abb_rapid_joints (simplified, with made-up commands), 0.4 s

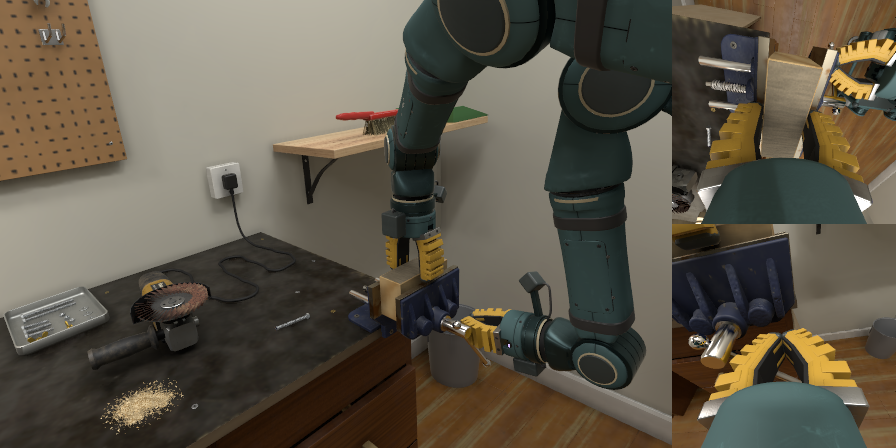R joints -24 85 -20 115 19 -89 6, 566 -73 825, 98 0 -20, 0 -100 -1, 0. L joints -10 67 12 69 -38 56 -50, 645 -20 928, 0 0 -100, -100 0 0, 42. Torso joints 161. Camera 242 464 1225, 73 -60 -32, -65 -75 -9
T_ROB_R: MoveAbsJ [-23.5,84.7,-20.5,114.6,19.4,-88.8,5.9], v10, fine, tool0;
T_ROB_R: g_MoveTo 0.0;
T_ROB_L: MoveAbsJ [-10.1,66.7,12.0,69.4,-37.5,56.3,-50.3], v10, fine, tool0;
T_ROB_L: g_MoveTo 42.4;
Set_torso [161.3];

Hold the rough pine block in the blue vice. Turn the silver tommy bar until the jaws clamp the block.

T_ROB_R: MoveAbsJ [-26.0,91.3,-14.8,105.5,25.7,-86.7,0.6], v200, fine, tool0;
T_ROB_L: MoveAbsJ [-10.1,66.9,12.1,69.3,-37.5,56.4,-50.4], v10, fine, tool0;
T_ROB_L: g_MoveTo 33.0;
